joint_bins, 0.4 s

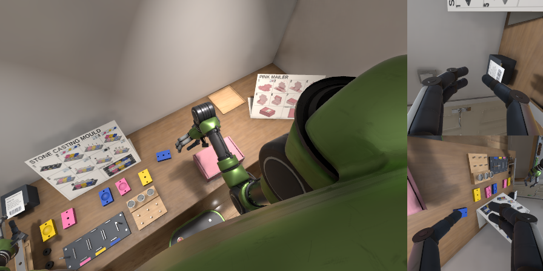R joints 4 -2 111 4 -109 -90, 448 -141 263, 3 69 -72, 3 72 69, 48, tips 0 -33 145, 12 32 147, -12 32 147. L joints 57 20 57 35 -57 -68, 556 646 202, 97 6 -22, -22 -1 -98, 24, tips 0 21 146, 12 -20 147, -12 -20 146. Torso joints 833. Base. Camera 92 -28 1022, 42 -26 -87, -52 -86 0

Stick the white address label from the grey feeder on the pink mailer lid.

129 128 128 128 128 127 97 128 128 128 128 128 128 128 128 128 128 127 130 127 128 129 49 128 128 128 128 128 128 128 128 128 128 144 179 129
